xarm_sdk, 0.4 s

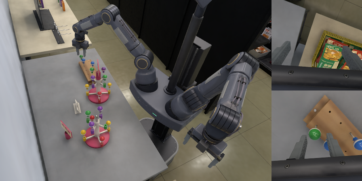R 233 -681 116, 0 1 -100, -55 84 1, 41. L 380 401 394, 0 0 -100, 0 100 0, 110. Base. Camera 857 428 1068, -54 -44 -72, -73 67 13
right.set_servo_cartesian([232.9, -681.4, 116.3, 179.5, 0.3, -146.9])
right.set_gripper_position(319)
left.set_servo_cartesian([379.7, 401.1, 394.4, 179.9, -0.1, 180.0])
left.set_gripper_position(850)
base.move(0.0, 0.0, 0.0)

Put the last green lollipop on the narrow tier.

right.set_servo_cartesian([230.9, -687.0, 91.3, 179.8, 0.2, -147.0])
left.set_servo_cartesian([379.9, 401.3, 394.3, 180.0, -0.1, 180.0])
base.move(-0.1, 0.1, 0.0)
